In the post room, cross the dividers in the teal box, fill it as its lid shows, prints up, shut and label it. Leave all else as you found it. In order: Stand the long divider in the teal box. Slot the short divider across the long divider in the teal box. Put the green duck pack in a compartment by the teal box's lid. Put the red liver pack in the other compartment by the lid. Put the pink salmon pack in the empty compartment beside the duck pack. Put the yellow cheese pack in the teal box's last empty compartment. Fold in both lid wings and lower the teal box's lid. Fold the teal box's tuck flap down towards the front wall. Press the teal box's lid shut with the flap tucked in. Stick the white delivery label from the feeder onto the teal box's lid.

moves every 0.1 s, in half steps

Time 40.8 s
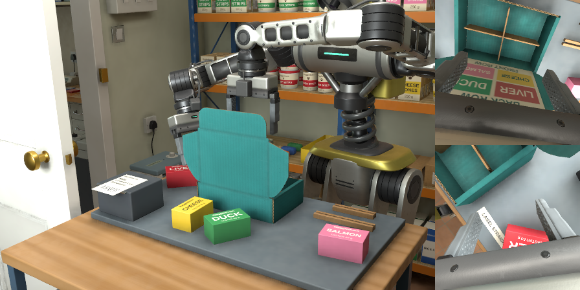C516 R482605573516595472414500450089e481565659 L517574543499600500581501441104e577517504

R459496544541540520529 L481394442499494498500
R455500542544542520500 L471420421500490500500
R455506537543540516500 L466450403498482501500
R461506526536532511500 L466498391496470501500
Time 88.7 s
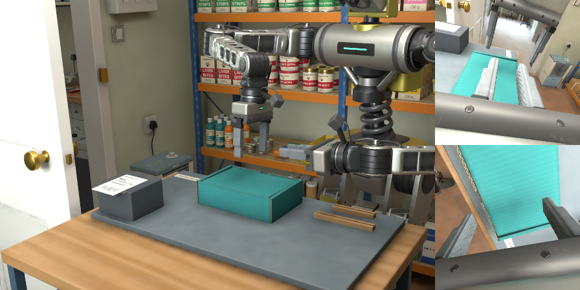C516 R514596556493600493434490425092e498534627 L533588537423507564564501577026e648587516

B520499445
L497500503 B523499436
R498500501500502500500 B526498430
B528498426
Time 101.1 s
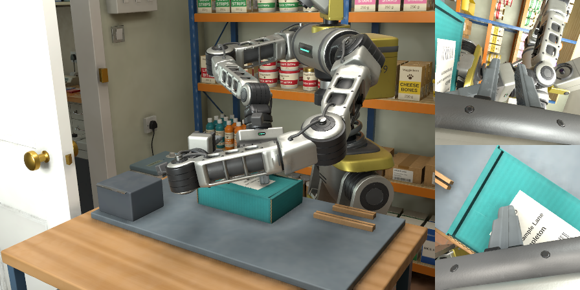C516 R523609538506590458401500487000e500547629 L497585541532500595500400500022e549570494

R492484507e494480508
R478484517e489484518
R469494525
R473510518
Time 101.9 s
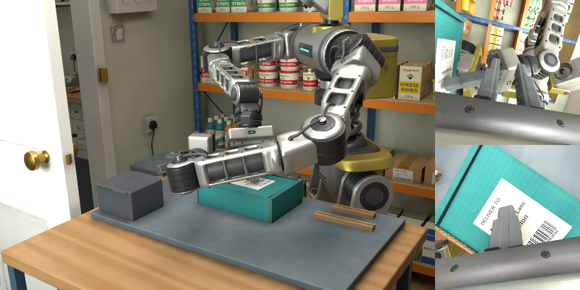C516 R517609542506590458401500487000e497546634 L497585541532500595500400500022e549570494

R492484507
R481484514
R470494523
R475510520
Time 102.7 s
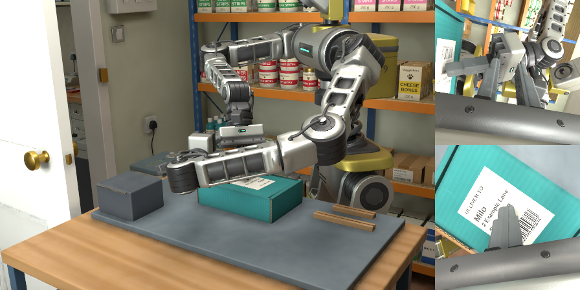C516 R512609547506590458401500487000e495546639 L497585541532500595500400500022e549570494

R492484507
R479484516
R467494523
R473510518
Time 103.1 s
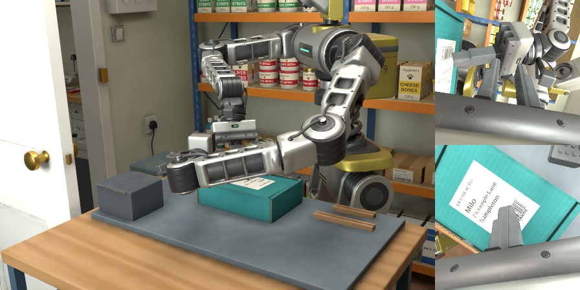C516 R507607550506591458401500487000e494545643 L497585541532500595500400500022e549570494

R488522511
R497518503
hold
hold
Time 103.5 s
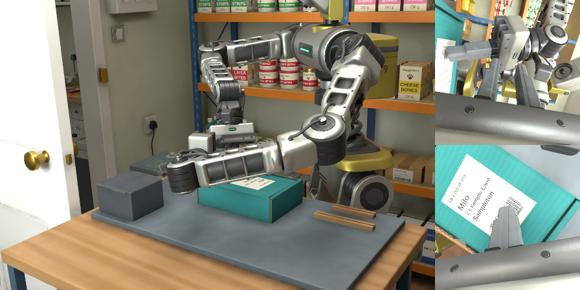C516 R506610551506590458401500487000e494546644 L497585541532500595500400500022e549570494

R498488501 L502480499
R495468504 L509458495
R486444517 L535446483
R474432534500500500540 L563444472500500500540
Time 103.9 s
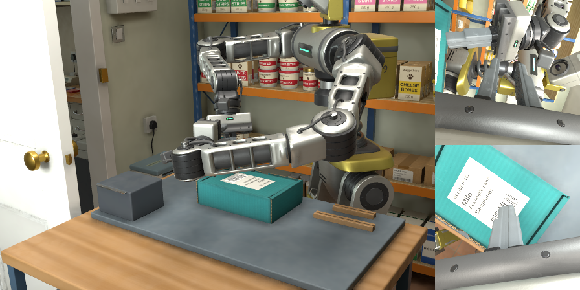C516 R504601554506591458401500487000e493543647 L502576539532500595500400500024e553567490

R460426545500500500540 L580450464499500498540
R452428555500500500540 L580458464500500500540
R452436555500500500540 L560474472
R460446548500500500538 L535488483
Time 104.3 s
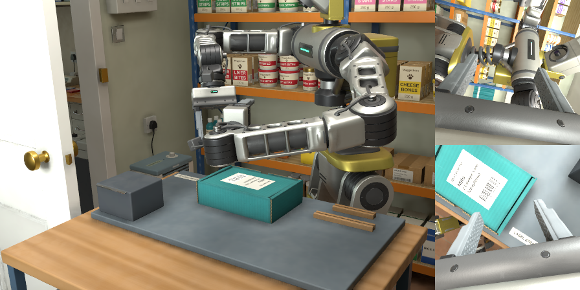C516 R495586565505590457401500487080e491536659 L516568532532500595500400500079e569558482

R472466532 L515496493
R482482519
hold
L500502500
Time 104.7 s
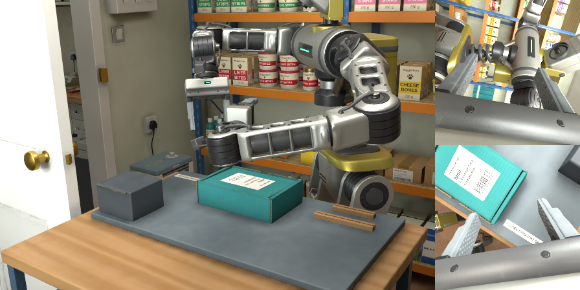C516 R491583569506590458401500487080e491534664 L517568532532500595500400500079e571557482

hold
R500500500
hold
hold
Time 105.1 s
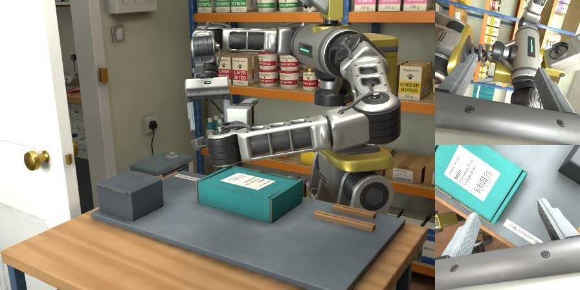C516 R492583569506590458401500487080e491534664 L517568532532500595500400500079e571557482

hold
hold
hold
hold
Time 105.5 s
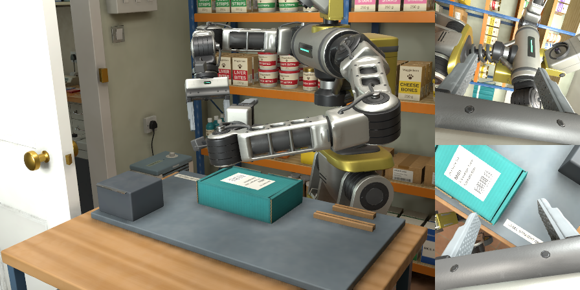C516 R491583569506590458401500487080e491534664 L517568532532500595500400500079e571557482

done
